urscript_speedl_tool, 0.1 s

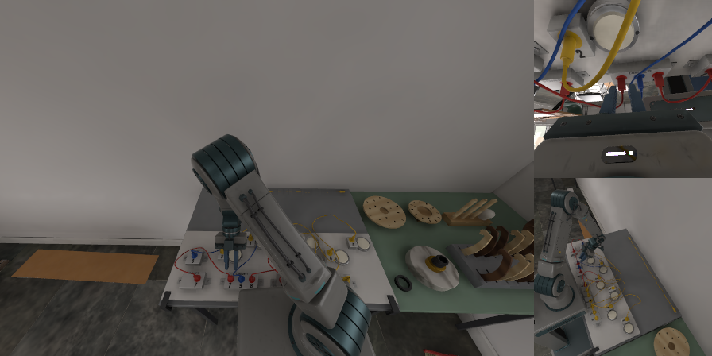R -133 699 253, -1 75 -66, 100 -1 -2, 22. Base. Camera 784, 0 69 72, 100 0 0

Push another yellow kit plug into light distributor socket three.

speedl(in_tool([-0.017, 0.078, -0.153, 0.01, 0.31, 0.42]), a=5)
rq_move(210)
set_base([0.000, 0.000, 0.00])
